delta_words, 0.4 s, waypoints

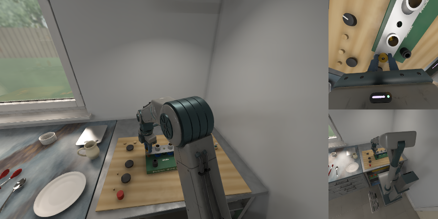R -92 538 513, 0 100 1, 64 1 -77, 27. Base. Camera 1539, 0 48 88, 100 0 0

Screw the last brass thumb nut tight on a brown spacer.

R right 1 cw 56 close 10 B500500500
